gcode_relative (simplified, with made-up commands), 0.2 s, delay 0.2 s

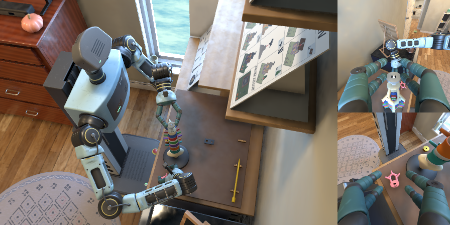R 370 -225 897, -51 30 -81, 50 87 0, 49, tips 19 -33 131, 19 32 131, -19 32 131, -19 -33 131. L 372 -87 1157, 37 -84 -40, -91 -41 0, 26, tips 19 21 131, 19 -21 131, -19 -23 131, -19 22 131. Base. Camera 589 -631 2257, -19 47 -87, 97 24 -8

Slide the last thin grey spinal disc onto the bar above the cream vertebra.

T1 G91 G1 X0.0 Y0.0 Z0.0 A0.0 B0.0 C0.0 S49.1
T2 G91 G1 X0.0 Y0.4 Z-4.1
T2 M100 (middle) 0.0 0.5 -1.0
T2 M100 (ring) 0.0 -1.0 -1.0
